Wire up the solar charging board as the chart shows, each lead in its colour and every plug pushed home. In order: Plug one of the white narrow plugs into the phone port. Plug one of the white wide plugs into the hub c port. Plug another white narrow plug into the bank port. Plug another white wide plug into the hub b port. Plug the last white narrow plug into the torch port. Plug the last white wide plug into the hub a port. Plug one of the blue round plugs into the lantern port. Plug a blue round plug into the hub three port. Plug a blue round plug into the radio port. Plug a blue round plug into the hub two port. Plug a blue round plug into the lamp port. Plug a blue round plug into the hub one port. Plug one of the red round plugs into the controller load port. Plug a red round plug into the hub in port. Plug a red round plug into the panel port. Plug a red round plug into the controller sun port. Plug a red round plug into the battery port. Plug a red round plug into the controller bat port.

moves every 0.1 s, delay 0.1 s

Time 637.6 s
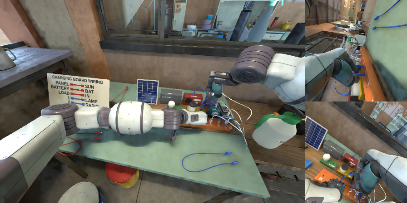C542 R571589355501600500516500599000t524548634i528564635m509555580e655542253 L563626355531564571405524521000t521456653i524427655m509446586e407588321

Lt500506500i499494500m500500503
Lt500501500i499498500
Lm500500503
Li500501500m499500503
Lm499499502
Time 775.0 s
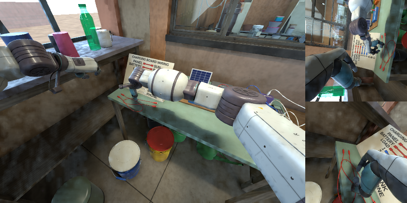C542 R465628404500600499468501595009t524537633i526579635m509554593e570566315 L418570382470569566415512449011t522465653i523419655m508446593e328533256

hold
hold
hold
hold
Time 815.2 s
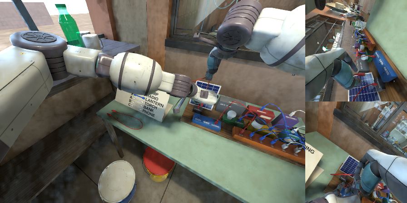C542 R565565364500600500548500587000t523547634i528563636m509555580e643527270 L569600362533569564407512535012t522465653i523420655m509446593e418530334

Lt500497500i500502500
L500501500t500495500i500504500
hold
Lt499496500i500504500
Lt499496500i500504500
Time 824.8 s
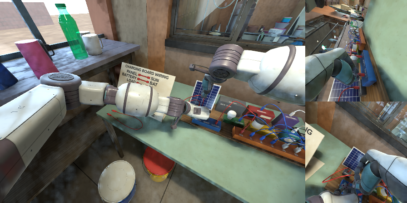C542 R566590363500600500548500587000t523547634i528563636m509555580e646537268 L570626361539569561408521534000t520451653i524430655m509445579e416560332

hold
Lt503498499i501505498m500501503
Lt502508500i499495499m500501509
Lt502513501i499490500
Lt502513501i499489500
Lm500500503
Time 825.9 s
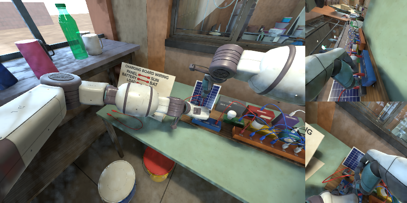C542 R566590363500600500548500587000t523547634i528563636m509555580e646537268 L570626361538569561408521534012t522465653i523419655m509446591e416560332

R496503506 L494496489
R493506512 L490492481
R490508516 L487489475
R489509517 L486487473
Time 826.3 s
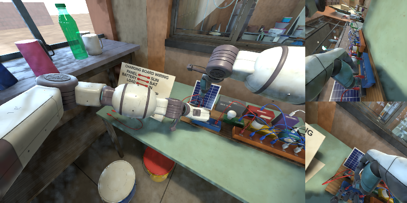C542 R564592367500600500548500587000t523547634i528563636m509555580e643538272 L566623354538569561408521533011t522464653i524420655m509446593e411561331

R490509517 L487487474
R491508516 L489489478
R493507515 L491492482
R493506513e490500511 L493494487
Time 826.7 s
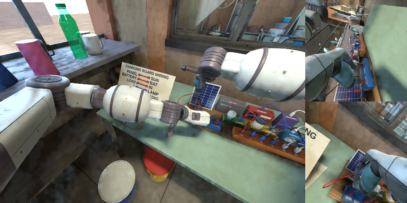C542 R561595373500600500549500587000t523547634i528563636m509555580e640540277 L562619345539569561408521534011t522464653i524420655m509446593e406561330

R494505511 L497497493
R495504508
hold
L500500501
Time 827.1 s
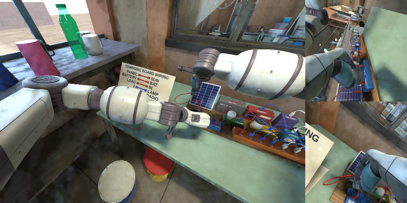C542 R559598378500600500548500587000t523547634i528563636m509555580e636540280 L561618343538569561408521534011t522464653i524420655m509446593e405561329

hold
hold
hold
Rt501504498i500497498 L488494498
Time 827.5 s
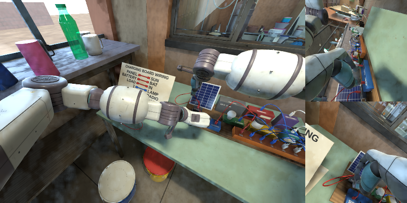C542 R559597378500600500548500587000t523547634i528563636m509555580e636541280 L561618343538569561408521534011t522464653i524420655m509446593e404561329

Rt500493504i498509504m500499504 L474488496e475483494
Rt498479510i495527510m500500507 L461482494500498501500e464479489
Rt499471510i496526508m500499512 L456480493500496502500e461480486
Rt499477507i496526506 L453477493500495502500e459479482
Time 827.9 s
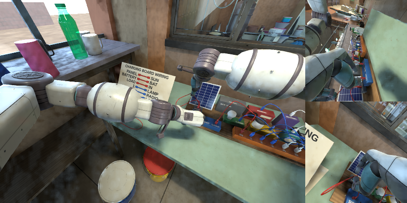C542 R559597377500600500548500587012t522535641i525580643m509555585e636541280 L549612341537569562408521532011t522464653i524420655m509446593e396556327

Rt500487502 L452477494501494502500e458476480
L454470497501494502500e461473478
Rm500500501 L458466500501494503500e465468479
L464459505501493503500e473461482
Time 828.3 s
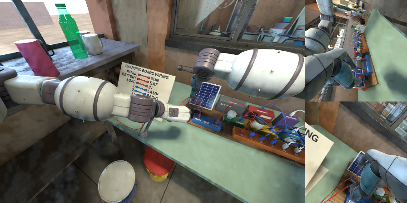C542 R559597377500600500548500587039t522517645i522599646m509554592e636541280 L530601340530569565405518525011t522464653i524420655m509446593e378547319

L470456508501493503500
L476456510500494502500
L479458511500495502500
L482462510500495502500
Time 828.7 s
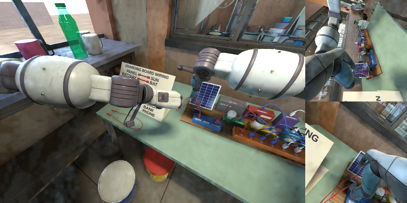C542 R559597377500600500549500587039t522517645i522599646m509554593e636540280 L518584343523569569403515517011t522464653i524420655m509446593e368532311

R500498500 L484467509501495502500
R500489500 L487473507501496502500e493477490
R500479500 L490479506
R500468501e498482501 L494487503500498501500
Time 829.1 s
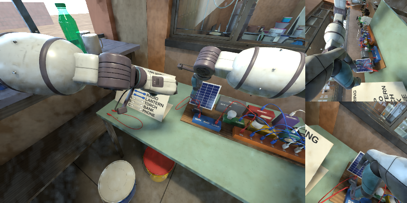C542 R559594377500600500548500587039t522517645i522599646m509554593e636540280 L511571347517569571402513512011t522464653i524420655m509446593e363522306

R500462500
R499457501
R500459500
R500460501e496479502
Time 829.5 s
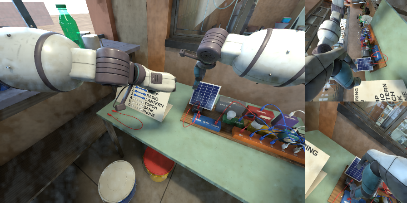C542 R559580378500600500548500587039t522517645i522599646m509554593e636534280 L510570347516569571401512511011t522464653i524420655m509446593e363520305

R500461500
R500466500
R500471500
R500476501
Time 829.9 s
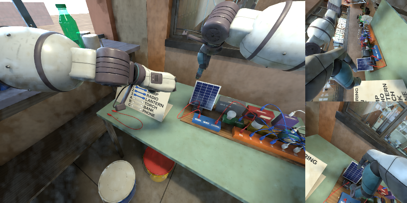C542 R559565378500600500548500587039t522517645i522599646m509554593e635526281 L510570347516569571401512510011t522464653i524420655m509446593e363520305

R500481500
R499490500
hold
hold
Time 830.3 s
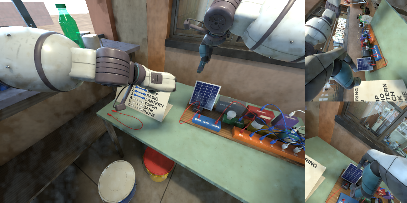C542 R558558378500600500548500588039t522517645i522599646m509554593e634524281 L510570347516569571401512510011t522464653i524420655m509446593e363520305

hold
hold
hold
hold
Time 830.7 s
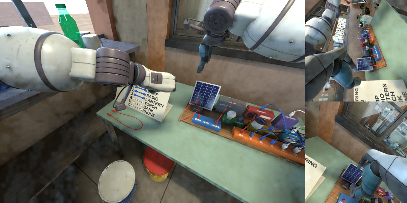C542 R558558378500600500548500588039t522517645i522599646m509554593e634524281 L510570347516569571401512510011t522464653i524420655m509446593e363520305

hold
hold
hold
hold
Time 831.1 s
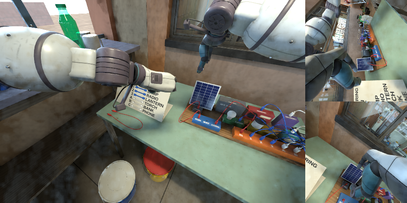C542 R558558378500600500548500588039t522517645i522599646m509554593e634524281 L510570347516569571401512510011t522464653i524420655m509446593e363520305

hold
hold
hold
B497500500
B486500500
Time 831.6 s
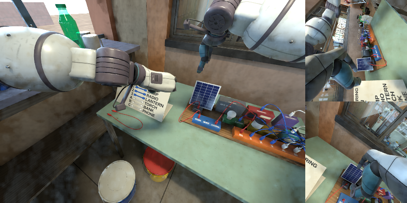C542 R558558378500600500548500588039t522517645i522599646m509554593e634524281 L510570347516569571401512510011t522464653i524420655m509446593e363520305

B472499500
B457499500
B446499500
B438499500
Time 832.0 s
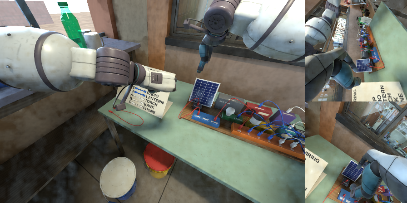C542 R558559377500600499548501588039t522517645i522599646m509554593e634523277 L510570347516569570401512510011t522464653i524420655m509446593e362519301

R500498498 B436498500
B438498500
B445499500
B455499500
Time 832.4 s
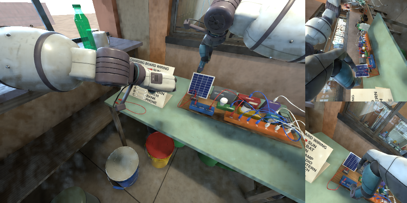C542 R559558378500600500548500588039t522517645i522599646m509554593e634524282 L510569347516569571401512510011t522464653i524420655m509446593e363520306

B467500500
B482500500
hold
hold
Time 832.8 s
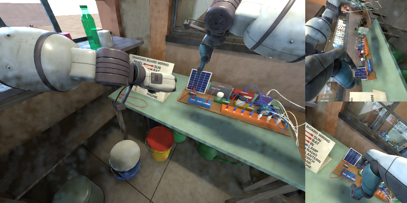C542 R559557378500600501548499588039t522517645i522599646m509554593e635524283 L510569348516569571401512510011t522464653i524420655m509446593e363520307

hold
hold
hold
hold
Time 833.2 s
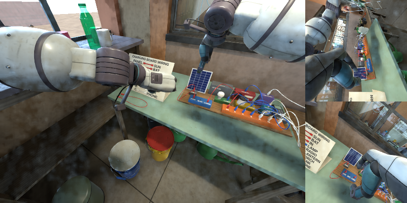C542 R559559378500600500548500587039t522517645i522599646m509554593e634523280 L510570347516569570401512510011t522464653i524420655m509446593e363519304

hold
L500501502
hold
hold
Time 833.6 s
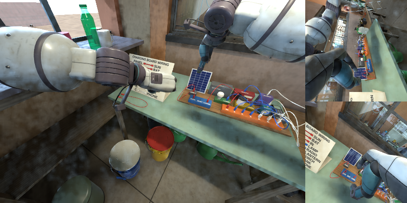C542 R559558378500600500548500588039t522517645i522599646m509554593e634524281 L510570347516569571401512510011t522464653i524420655m509446593e363520305

R489506504500498500500t501503496i501498496 L487499503500497500500
R477514510500496500500t502506490i502495491 L473500509500494500500
R465523516500494500500t502509489i502492489 L459500514500492500500
R459526520500493500500t501510493i502491493e477509523 L452501517500491500500e469505468
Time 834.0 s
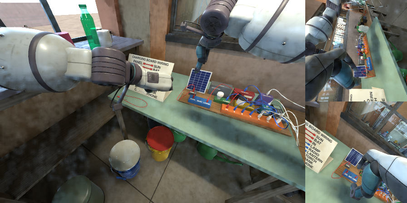C542 R554561380500600500546500589034t523520641i523596642m509554593e631525284 L505569349513569571401512506011t522464653i524420655m509446593e359521302

R457529521500492500500t500510497i501490497e474509524 L449500519500490500500e469505465
R457528521501492500500i501490500e472511524 L448499518500489500500e471507464
R457529520501492500500i500495500e471514524 L448500518500489500500e473511465
R456529521501492500500i500495500e469514523 L448500519500489500500e476511465
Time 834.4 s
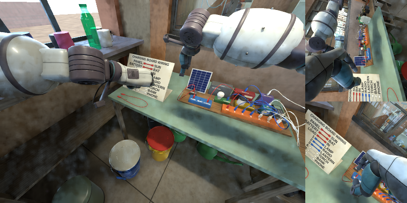C542 R538572388500600499536501593017t524532633i525584635m509554593e621529294 L485570357504569572401512493011t522464653i524420655m509446593e347523289

R455531521501492500500e467515523 L447501519500489500500e479510466
R455530522501492500500t500501500i500498500e467515521 L447500520500488500500e482510468
R456529521501491501500t500503500e467516520 L447499519501488500500e483509470
R456529521501491501500t500504500e465516519 L447500519500489501500
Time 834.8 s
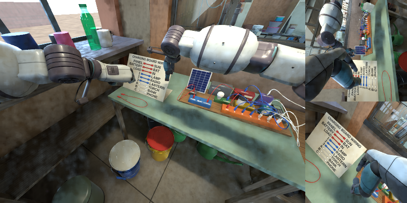C542 R520584397501600499526501597013t524533633i526579635m509554593e608534304 L463570365493569572403513478011t522464653i524420655m509446593e337528274

R456530521501492500500t500501499i500498499m500500499e463516518 L447500519500489501500
R456530521501492500500t501500500i500499500m500501500e463516516 L448500519500489500500
R456530522501492501500t500499500e463517514 L450500519501489500500
R457531521501492501500t500502500i500498500m500500499e462518513 L454500517501490500500
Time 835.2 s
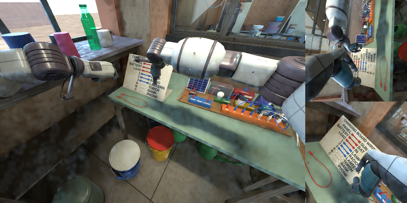C542 R502596406501600499514501599010t524536633i526578635m509554592e593541312 L441570373481569570408512463011t522464653i524420655m509446593e331531263

R458534520501492500500t500499500i500501500m499500500e461519511 L460500515500491501500
R460535519501492500500t500501500e461521509 L465499513500493501500
R463537518501492501500m500500501e463521507 L471499511500494500500
R467539517501493501500e466522504 L477501508500495500500
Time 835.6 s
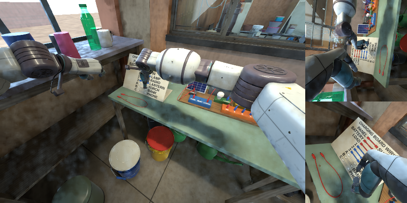C542 R485609414501600499502501600010t524536633i526579635m508555592e576548317 L423570379473569567413512452011t522464653i524420655m509446593e329534257

R474539513502495500500e470522503 L487500504
R480537510502497500500e475521501 L495500501
R486533507e480519500
R490527506e484515499
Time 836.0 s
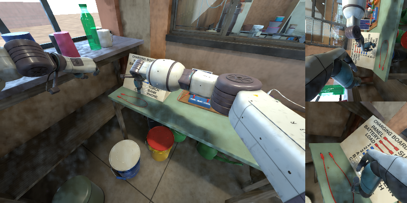C542 R473624420501600499495501600010t524537633i526579635m509554593e563556319 L417570381470569566415512448011t522464653i524420655m509446593e328535254

R495517503 L501500500
hold
R500501500
hold
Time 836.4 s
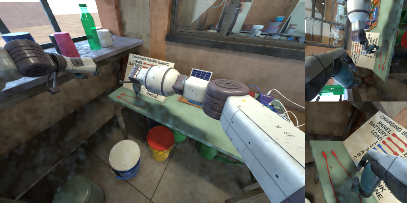C542 R470632421500600500495500600010t524537633i526579635m509554593e558561318 L417570381470569566415512448011t522464653i524420655m509446593e328535254

R500501500
R498506502500499500500
R496512504
R495517505501498501500
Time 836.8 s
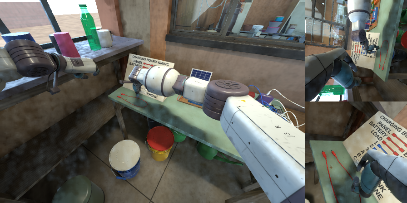C542 R470633422500600500494500600010t524537633i526579635m509554593e556562318 L417570381470569566415512448011t522464653i524420655m509446593e328535254

R495519505
R496519504501498500500
R497517502501499500500
R500514502
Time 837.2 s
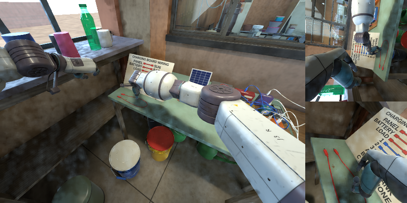C542 R468640424500600501492499600010t524537633i526579635m509554593e553566318 L417570381470569566415512448011t522464653i524420655m509446593e328535254

R500513500e497504499
R500510500
R500507500
hold
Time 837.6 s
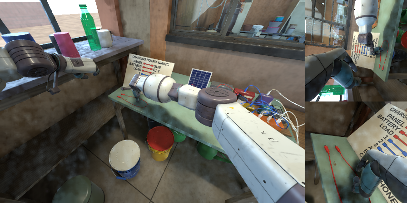C542 R468645424500600502492498600010t524537633i526579635m509554593e552568317 L417570381470569566415512448011t522464653i524420655m509446593e328535254

hold
R499505500t500502501i500499501
R499508500t500505501i500496501
R500508499501500500500t500505500
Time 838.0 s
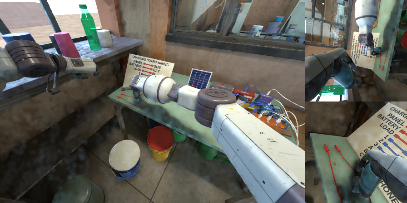C542 R468646425499600502492498600009t524538633i526579635m509554593e552569318 L417570381470569566415512448011t522464653i524420655m509446593e328535255

Ri500496501
R500508500i500496501
Ri500496501
Rt500502501i500496501
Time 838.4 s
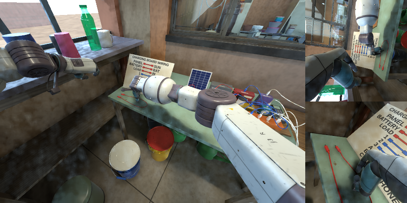C542 R468646425499600503492497600002t524542632i527574634m509554593e552569317 L417570381470569566415512448011t522464653i524420655m509446593e328535255

Rt500502501i500496501
Rt500503501
Rt500503501i500497501
Rt500503501i500497501
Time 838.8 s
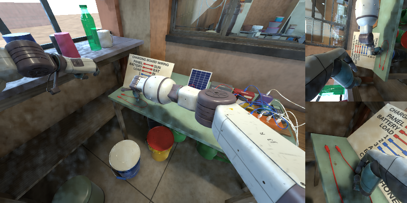C542 R467646425499600503492497600000t523544632i527569634m509554593e552569318 L417570381470569566415512448011t522464653i524420655m509446593e328535255

Rt500503501i500497501
R501506500t501503501i500497501
R501504500t501503501i500497501
R501501501t501504501i500497501
